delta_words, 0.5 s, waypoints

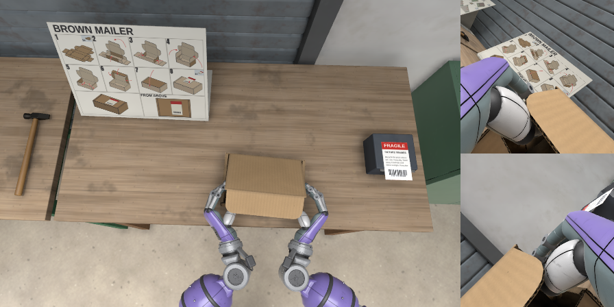R 196 828 153, -31 5 95, 92 -23 31, 1, tips 17 43 123, 22 61 127, 4 58 126, -13 52 123. L -3 831 158, 35 6 93, 90 23 -36, 2, tips 17 -41 123, 22 -62 128, 3 -53 126, -12 -52 122. Base. Camera 1784, 0 95 30, 100 0 0

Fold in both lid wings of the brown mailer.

R left 3 down 6 away 2 tipnear 1 ccw 1 open 5t500497500i500504500m500503500r500503500 L right 5 down 2 away 1 cw 1 open 6t500503500i500497500m500497500r500498500 B500500500
